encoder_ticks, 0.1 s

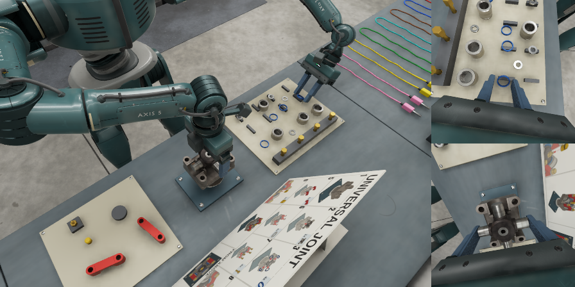R joints 98 11 -103 83 98 -79 -19, 476 3 118, 2 -1 -100, 100 0 2, 97. L joints 76 74 -100 74 -52 70 -111, 429 430 17, 0 -54 -84, -99 12 -8, 36. Torso joints 430. Base. Camera 761 -211 716, -43 35 -83, 62 78 1
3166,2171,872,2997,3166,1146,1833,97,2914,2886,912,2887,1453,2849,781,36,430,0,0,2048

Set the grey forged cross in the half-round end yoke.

3165,2171,872,2997,3165,1146,1834,89,2913,2887,911,2888,1453,2847,781,36,431,0,0,2048
